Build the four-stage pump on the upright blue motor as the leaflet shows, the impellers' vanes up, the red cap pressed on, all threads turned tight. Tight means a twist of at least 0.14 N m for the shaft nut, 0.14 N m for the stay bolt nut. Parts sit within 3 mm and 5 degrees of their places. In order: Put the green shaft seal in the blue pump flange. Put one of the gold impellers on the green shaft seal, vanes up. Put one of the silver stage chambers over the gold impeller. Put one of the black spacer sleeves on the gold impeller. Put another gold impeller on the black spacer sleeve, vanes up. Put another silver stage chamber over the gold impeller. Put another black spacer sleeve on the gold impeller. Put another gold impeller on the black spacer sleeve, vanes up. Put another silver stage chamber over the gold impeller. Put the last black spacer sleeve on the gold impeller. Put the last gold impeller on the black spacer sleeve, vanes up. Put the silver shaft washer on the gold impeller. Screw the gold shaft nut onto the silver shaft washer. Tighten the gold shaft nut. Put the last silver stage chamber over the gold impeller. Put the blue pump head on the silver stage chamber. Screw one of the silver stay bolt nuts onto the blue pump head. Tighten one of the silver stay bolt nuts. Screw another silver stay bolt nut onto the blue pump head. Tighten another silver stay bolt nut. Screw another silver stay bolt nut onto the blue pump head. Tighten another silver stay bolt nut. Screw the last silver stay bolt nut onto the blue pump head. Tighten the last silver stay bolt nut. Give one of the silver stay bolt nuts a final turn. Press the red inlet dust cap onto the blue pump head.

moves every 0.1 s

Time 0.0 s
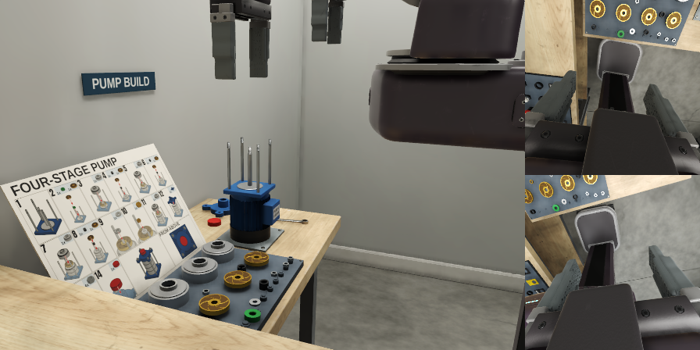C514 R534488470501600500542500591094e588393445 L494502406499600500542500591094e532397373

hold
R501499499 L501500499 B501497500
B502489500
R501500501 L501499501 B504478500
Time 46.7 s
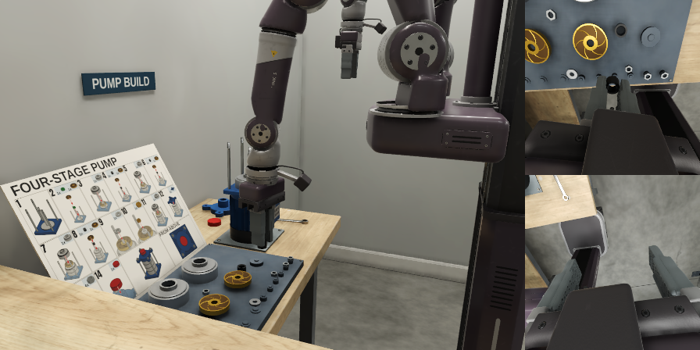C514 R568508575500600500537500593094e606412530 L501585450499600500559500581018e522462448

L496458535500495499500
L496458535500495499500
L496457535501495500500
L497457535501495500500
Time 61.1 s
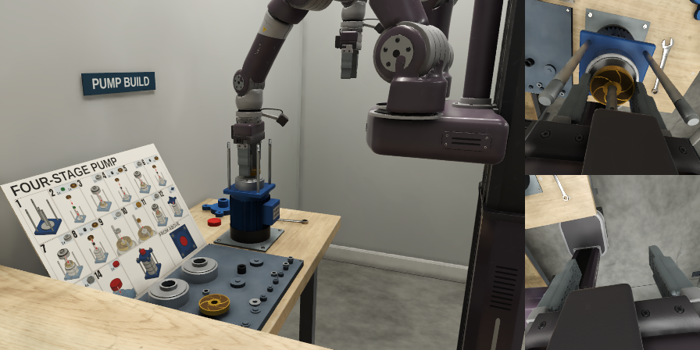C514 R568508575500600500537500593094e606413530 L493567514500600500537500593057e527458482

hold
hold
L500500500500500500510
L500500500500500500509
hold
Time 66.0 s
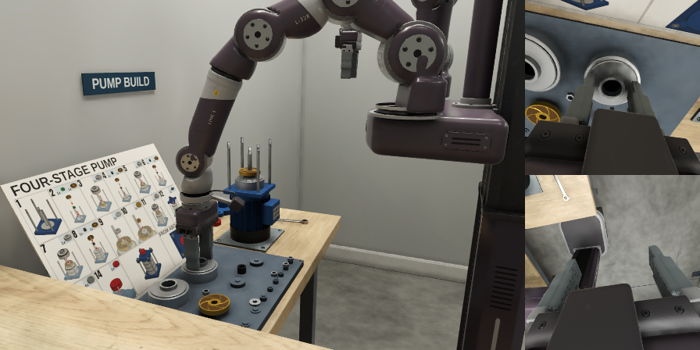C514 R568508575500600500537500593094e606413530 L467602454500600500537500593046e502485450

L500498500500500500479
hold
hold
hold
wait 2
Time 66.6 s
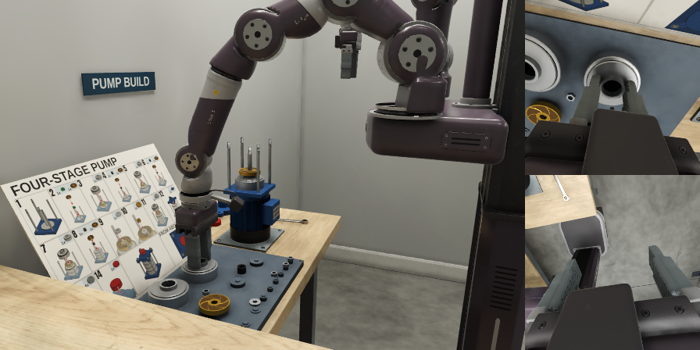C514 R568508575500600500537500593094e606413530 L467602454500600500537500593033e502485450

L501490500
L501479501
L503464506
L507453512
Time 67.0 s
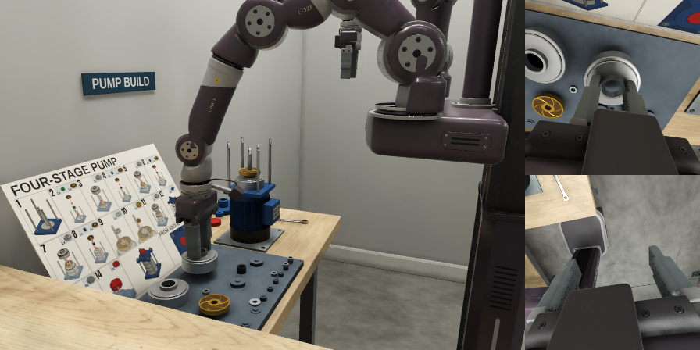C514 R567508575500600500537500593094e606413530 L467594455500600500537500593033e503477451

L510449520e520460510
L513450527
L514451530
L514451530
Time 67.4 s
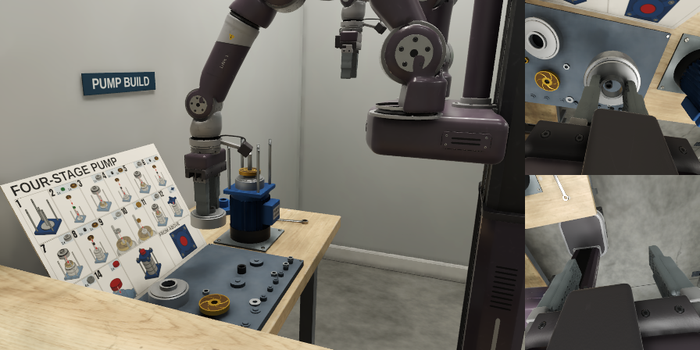C514 R568508575500600500537500593094e606413530 L472573465499600500537501593033e513460456

L513451529
L513451529
L514451530
L514452531
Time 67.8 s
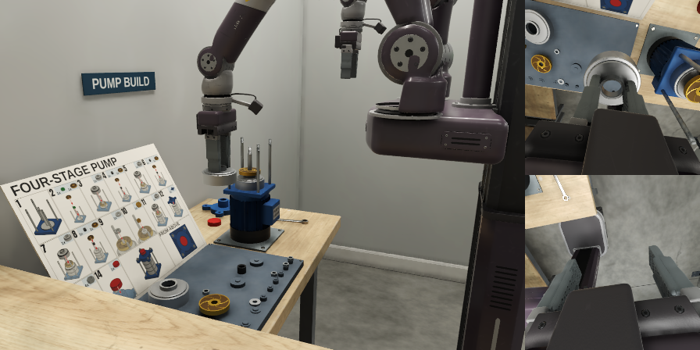C514 R568508575500600500537500593094e606413530 L477552478499600500537500593033e523446460

L515455533
L517460537
L520472544
L522485549
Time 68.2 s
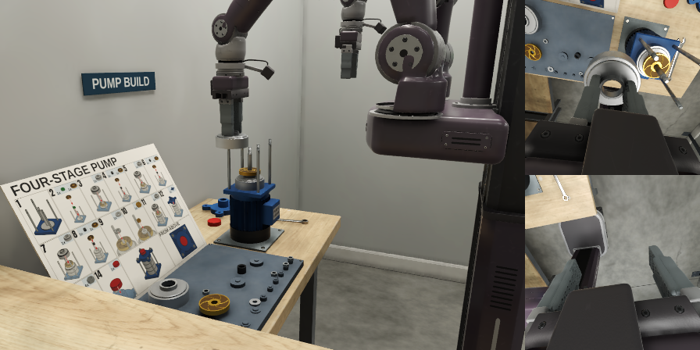C514 R568508575500600500537500593094e606413530 L484536494500600500537501593033e532438465

L521494548
L519499543
L514500531
L510499519
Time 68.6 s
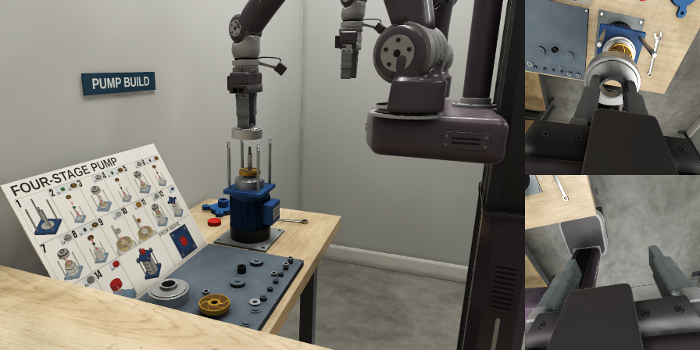C514 R568508576500600500537500593094e606413530 L491535512500600500537501593033e534440473

L505499509
L502499502
hold
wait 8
L501498498
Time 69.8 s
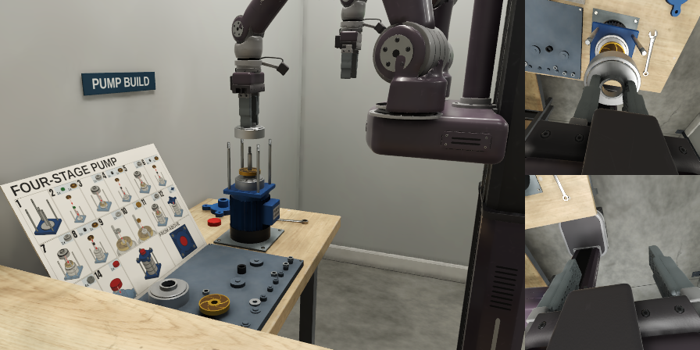C514 R568508575500600500537500593094e606413530 L493535514500600500537500593033e535440474

hold
hold
hold
L501507499
L501516498
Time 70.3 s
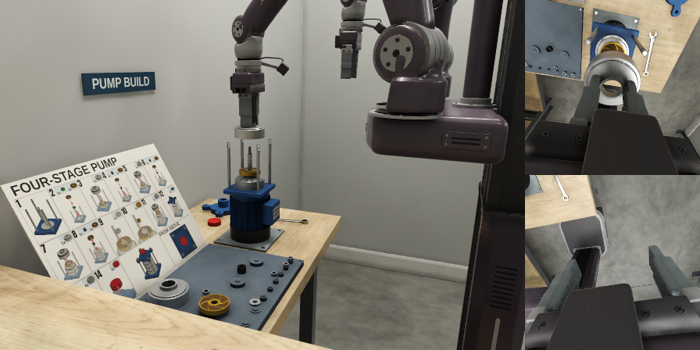C514 R568508575500600500537500593094e606413530 L493536514500600500537500593033e534441475

L501528498
L501538499
L500541499
L500539499
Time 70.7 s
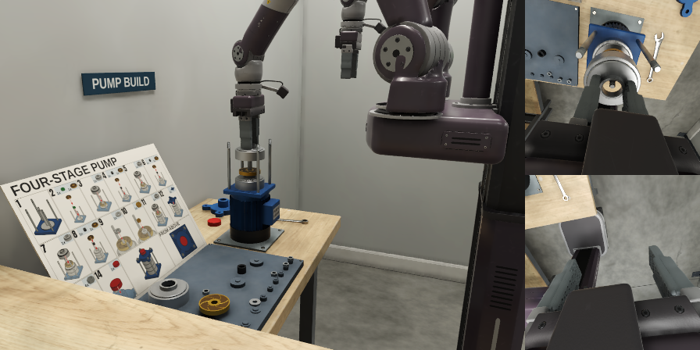C514 R568508575500600500537500593094e606413530 L493552514500600500537500593033e530448479

L501530499
L501520499
L501513499
L501509499
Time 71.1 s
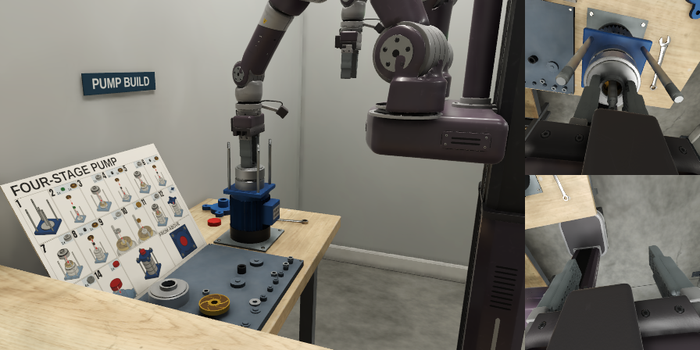C514 R568508575500600500537500593094e606413530 L493562514500600500537500593033e527454481

L501504499
hold
hold
L500499499
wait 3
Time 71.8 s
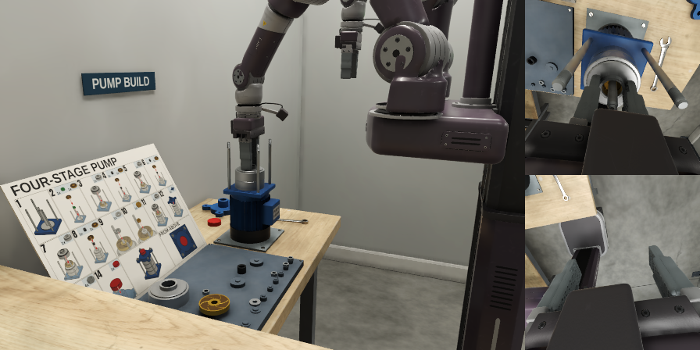C514 R568508575500600500537500593094e606413530 L493563514500600500537500593033e527455481

L501499499500500500511
hold
hold
hold
L501496499
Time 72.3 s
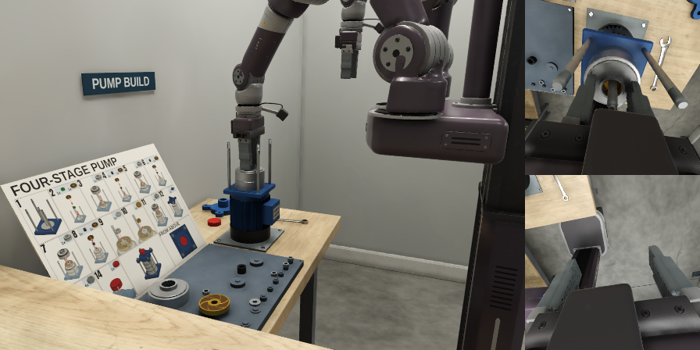C514 R568508575500600500537500593094e606413530 L493563514500600500537500593044e527455481

L501490499
L501479499
L501465499
L500457495
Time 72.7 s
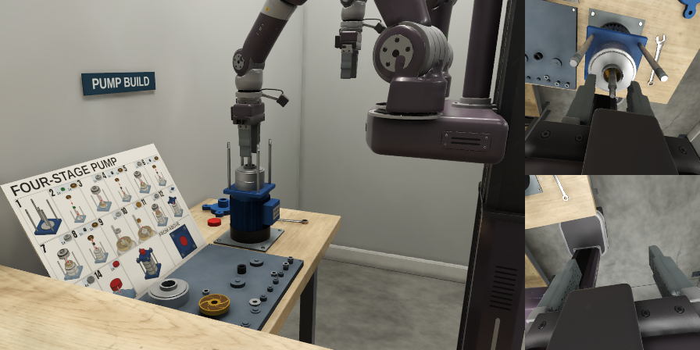C514 R568508575500600500537500593094e606413530 L493552514500600500537500593044e530450479

L500458486
L499468474
L498484458
L497498448
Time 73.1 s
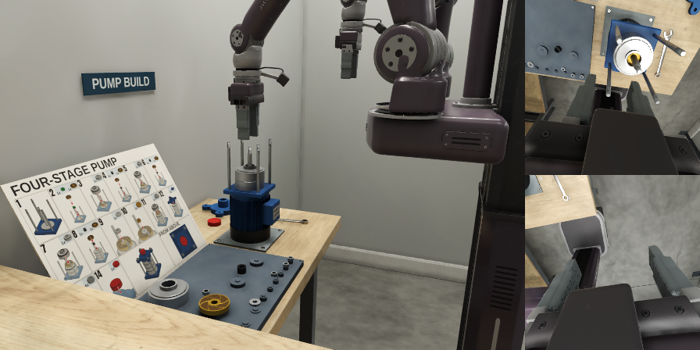C514 R568508575500600500537500593094e606413530 L492541501500600501537499593044e534440470

L497509445
L497519449
L498531456
L499540463
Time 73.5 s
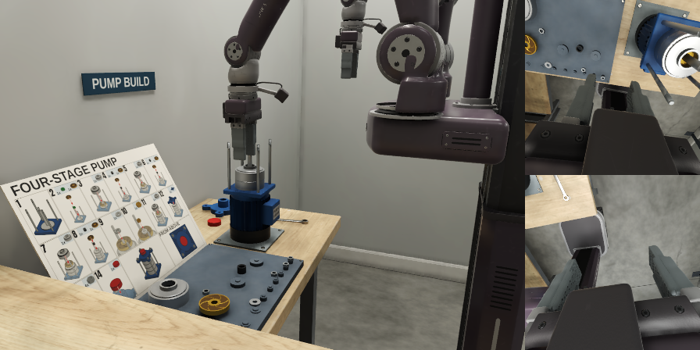C514 R568508575500600500537500593094e606413530 L491551481500600501537499593044e531440461

L499546468
L499548471
L500548471
L500548471
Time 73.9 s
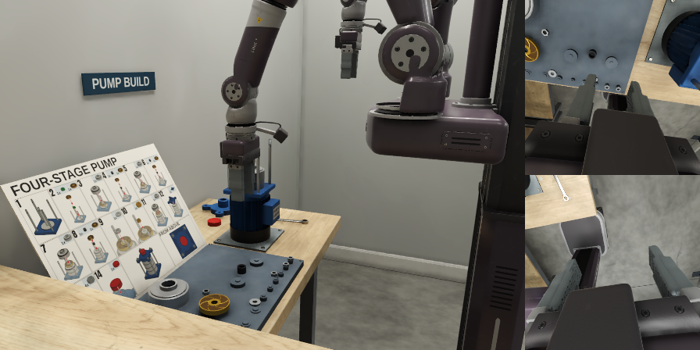C514 R568508575500600500537500593094e606413530 L490572468501600500537499593044e522451459

L500548472
L499547474
L500544478
L500537484
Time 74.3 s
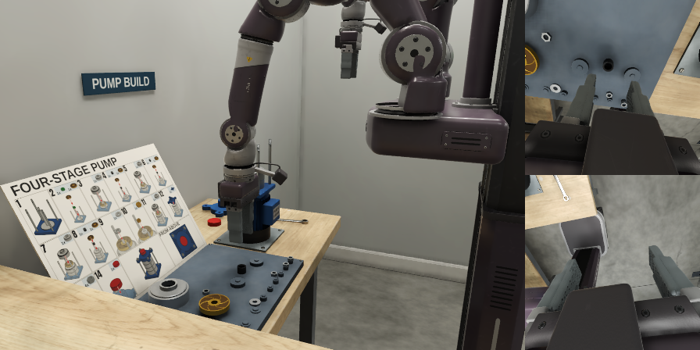C514 R568508575500600500537500593094e606413530 L490591459501600500537499593044e512467454

L501526491
L502515497
L501506499
hold
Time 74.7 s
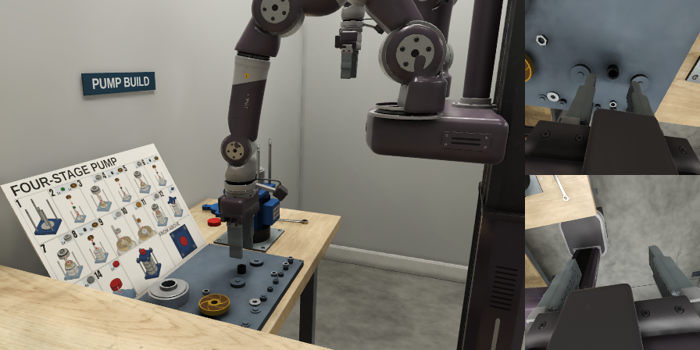C514 R568508575500600500537500593094e606413530 L490597457500600500537500593044e510473453

hold
L501504500500500500484
L501510500
L501517500
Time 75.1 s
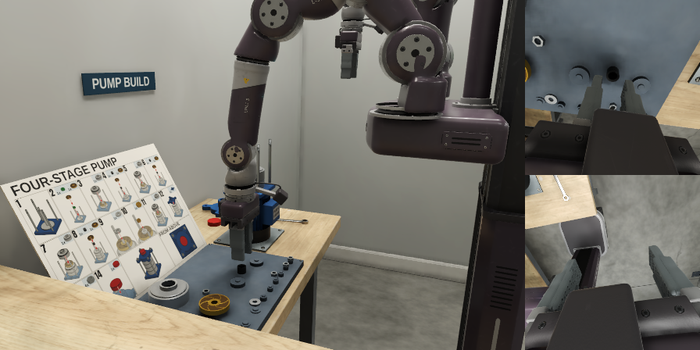C514 R568508575500600500537500593094e606413530 L490600457501600500537500593028e509475454

L500520501500500501500
L500516500
L501510500
L501504500
